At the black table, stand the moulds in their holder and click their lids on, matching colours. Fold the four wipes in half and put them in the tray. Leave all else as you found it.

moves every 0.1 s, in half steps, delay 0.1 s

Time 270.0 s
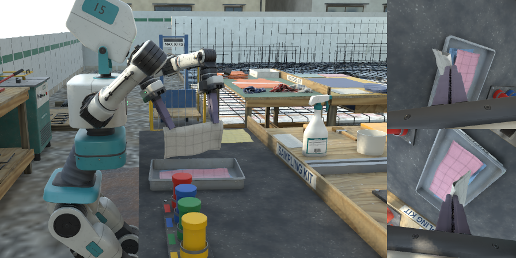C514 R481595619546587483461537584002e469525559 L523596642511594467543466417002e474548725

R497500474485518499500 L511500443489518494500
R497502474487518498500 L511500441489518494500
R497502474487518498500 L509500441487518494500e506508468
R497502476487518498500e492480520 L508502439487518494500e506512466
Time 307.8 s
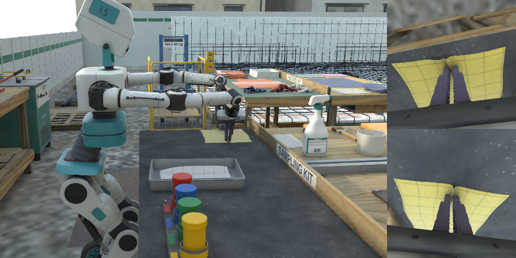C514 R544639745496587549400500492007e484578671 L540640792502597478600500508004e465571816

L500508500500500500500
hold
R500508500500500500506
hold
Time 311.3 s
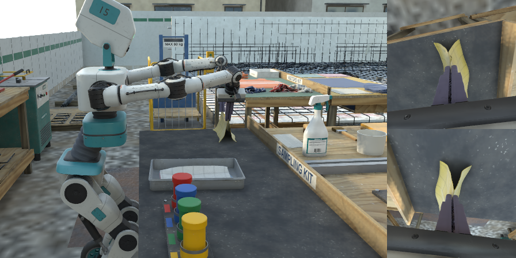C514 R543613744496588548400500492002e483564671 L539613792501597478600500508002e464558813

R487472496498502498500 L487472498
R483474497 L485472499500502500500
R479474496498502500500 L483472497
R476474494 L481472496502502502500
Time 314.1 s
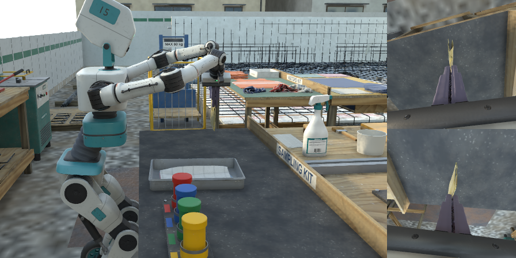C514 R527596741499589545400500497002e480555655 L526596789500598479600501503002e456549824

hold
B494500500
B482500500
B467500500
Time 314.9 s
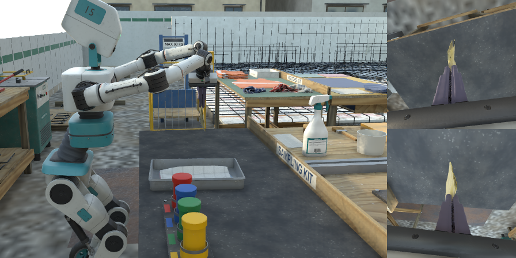C514 R505596739499589545400500497002e455555652 L504596786500598479600501503002e431549821

B458500500
B471500500
B486500500
B498500496
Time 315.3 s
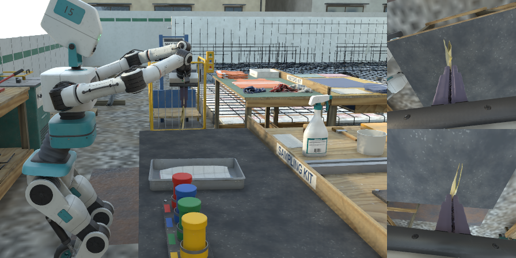C514 R488596737500589545400501498002e441555650 L487595784500598479600500503002e417549820

B503500488
B504500477
B503500466
R499498496 L502500498 B503500457
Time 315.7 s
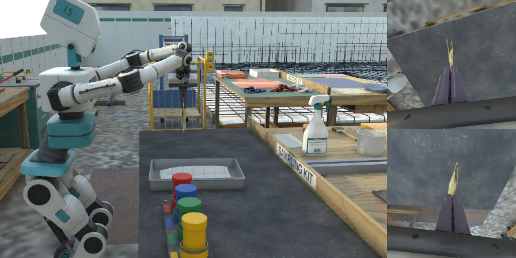C514 R490596730501589545400500502002e438555645 L491596777499598479600501498002e425549815

R499500496 L502500498 B503500448
B504500441
L500500498500502498500 B505499434
B505499429
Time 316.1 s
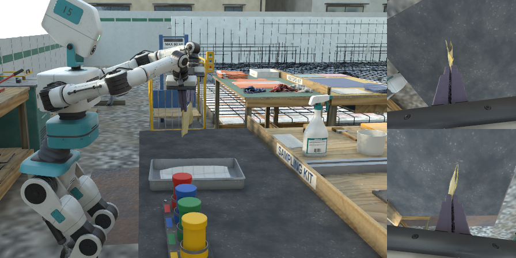C514 R491596707509589544402501519002e425555630 L500596753495598480598501482002e442549800

R500500498 B506500425
R500500498 B506500422
L500500500 B506500420
R500500498 B506499421
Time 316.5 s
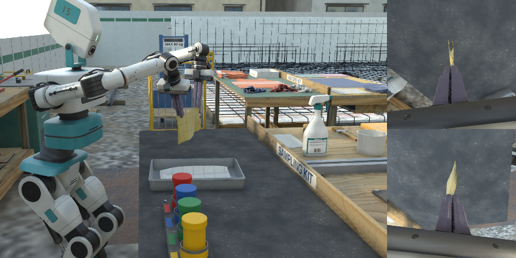C514 R486596674519589541409500541002e403555615 L505596717491598481591500459002e460549777

B506499423
B506499426
B505500430
R500500500498500502500 B505500435
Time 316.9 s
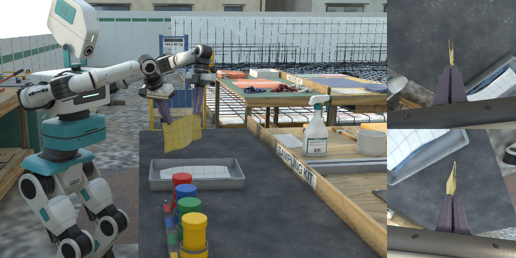C514 R473596644528589536421500561002e380555605 L502596681487598484579500439002e472549750

B505500442
R500500502 B504500450
L502500502 B503500459
B502500469
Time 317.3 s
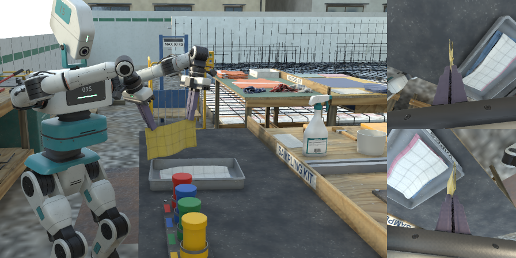C514 R460597624533589531432500573002e364555602 L495596656484598486568500427002e477549730

R502500502 B502500479
R502500502 L500500502 B501500489
L503500504 B505500497
L501498504500498500500 B518500501
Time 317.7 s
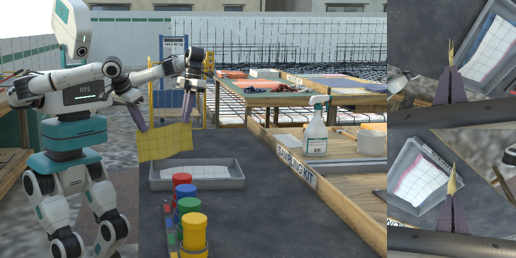C514 R456596618534589529436500577002e360555601 L492596648484598487564500423002e478549725

L502500500 B534500501
B546500500
B550500499
B546500499
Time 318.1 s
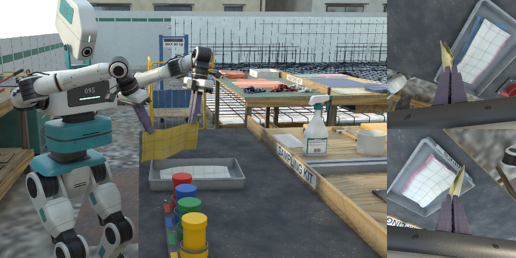C514 R467597607534590529436500577002e373555589 L503596638484598487565500424002e490549713

B535500500
R498498502 B519500500
hold
hold
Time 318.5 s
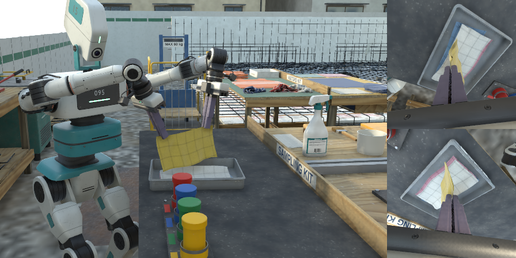C514 R476597598534590529436499577002e380555582 L513596628483598487565501424002e498549705

hold
hold
hold
hold
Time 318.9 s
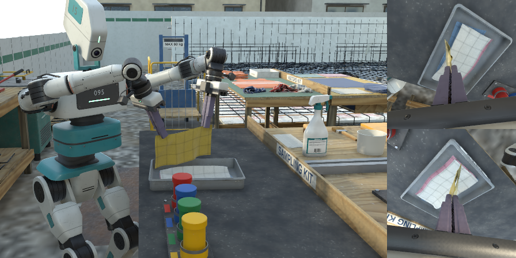C514 R475596599534590529436500577002e379555582 L512596629484598487565500424002e497549706

hold
hold
hold
hold
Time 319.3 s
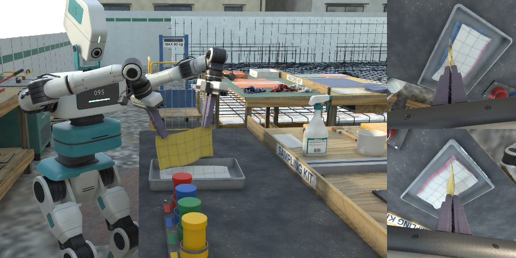C514 R475596599534590529436500577002e380555582 L512596629484598487565500424002e497549706

hold
hold
hold
hold
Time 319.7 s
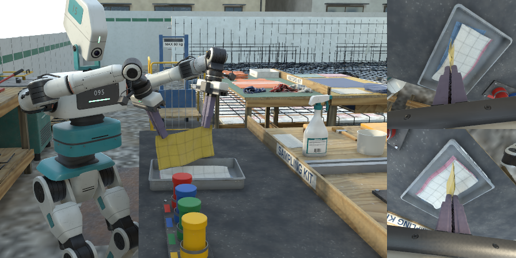C514 R476596599534590529436500577002e380555582 L512596629484598487565500424002e497549706

hold
hold
hold
hold
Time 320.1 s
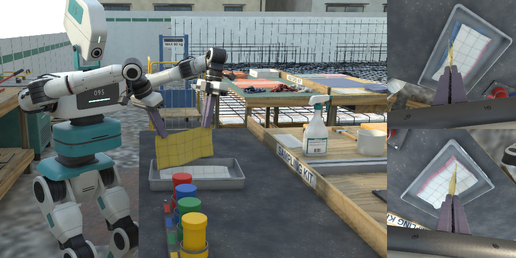C514 R476596599534590529436500577002e380555582 L512596629484598487565500424002e497549706

hold
hold
hold
hold
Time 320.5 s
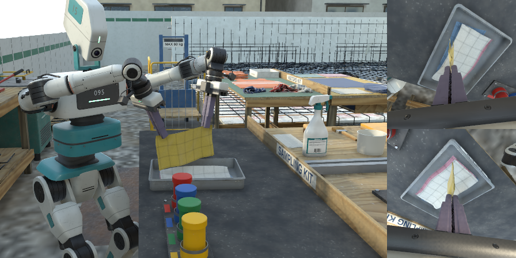C514 R476596599534590529436500577002e380555582 L512596629484598487565500424002e497549706

hold
hold
R500500502498504498500 L504500497498504498500
R500500502496506499500 L507500493495506497500
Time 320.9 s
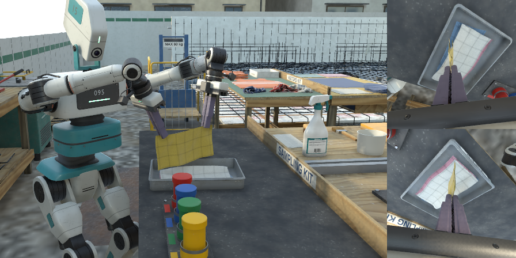C514 R476596599534590528436500577002e379555582 L512596629484598487564500423002e497549706

R500500502493510497500 L510500490493508495500
R501500504491512496500 L514500487493512493500
R501500504489514496500 L515500483491514494500
R501500504489514496500 L515500481488514492500
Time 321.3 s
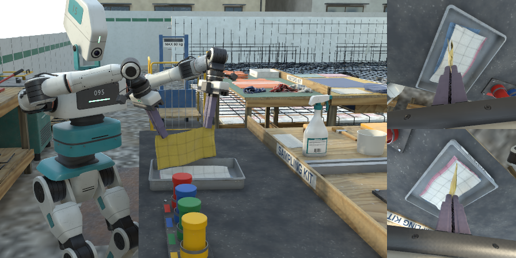C514 R476596600539590520442506581002e376553581 L514596626486598483558494419002e497549705

R503500504489516494500 L516500478488516492500
R502500502487516494500 L516500478488516492500
R502498498487516494500 L514500477488516492500
R504500497487516494500 L514500479488516492500
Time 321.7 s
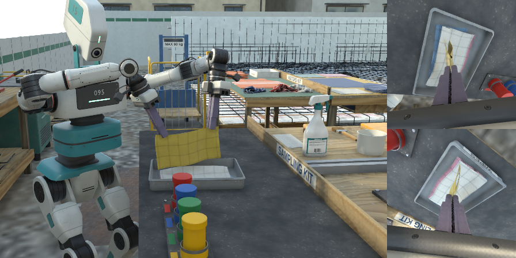C514 R476596600544590507453516587002e374549581 L518596622489596476548484414002e498551705

R502500498489516494500 L514500477488516492500
R502500498489516494500 L513500475490516492500
R501498496487518494500 L513500475490516492500
R503498495487516496500 L513502475488514492500
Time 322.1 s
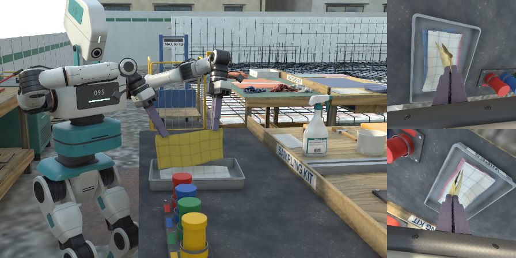C514 R477596599548587493465526590002e373546582 L521596616491595469536474410002e497552703

R503500495487516496500 L513502475486514493500
R501502494485514497500 L513502473484514493500
R500504492483512497500 L511504471485512495500
R502506491483512497500 L510506469483510495500
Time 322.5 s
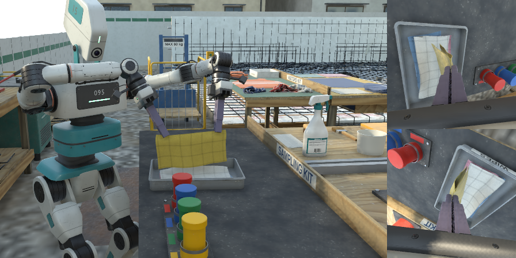C514 R477596598549584479475537590002e375542584 L523596611492592461524463410002e498554703

R504510489484514499500 L510510467483510495500
R504512487482514500500 L510512469483512495500
R503514485481512498500 L510514467483512495500
R503516485483512497500 L509516466483510495500
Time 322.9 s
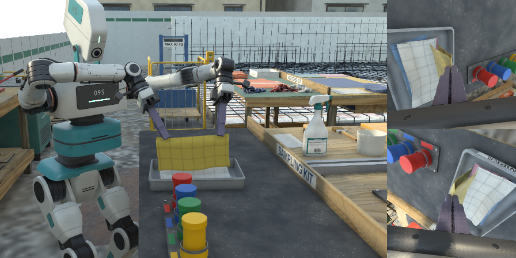C514 R478598596548581465484547587002e378541587 L525598605491587451517453413002e499557703

R503518485484512499500 L508516466483510495500
R505518485484510499500 L508518470483510497500
R506514487487510498500 L507514474485508497500
R502512487490508500500 L506512476489506496500
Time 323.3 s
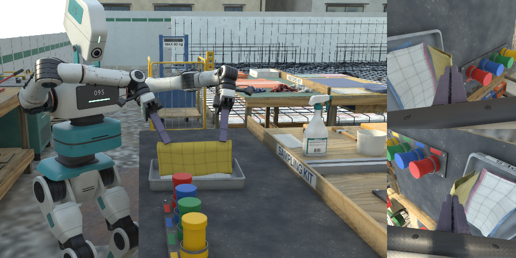C514 R480602593546574450492559580002e384540591 L527603597489580441508441419002e499564702

R500510492492506500500 L503508483493504497500
R501506494494504499500 L502504489494502499500
L501502494
R500500500
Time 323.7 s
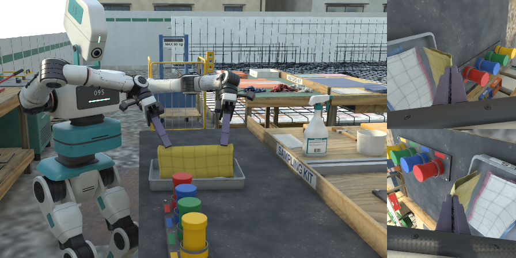C514 R480604591544571445496563578002e386541592 L527604594488577437505437423002e499566701

hold
hold
hold
hold
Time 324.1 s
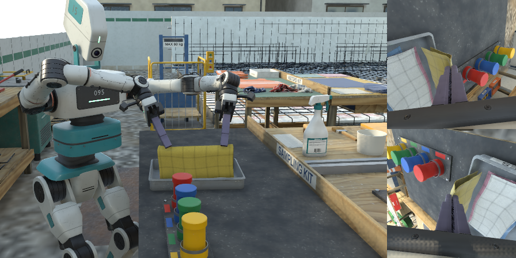C514 R480604591544571445496563577002e386541592 L527604593488577437505437423002e499566701

hold
hold
hold
hold
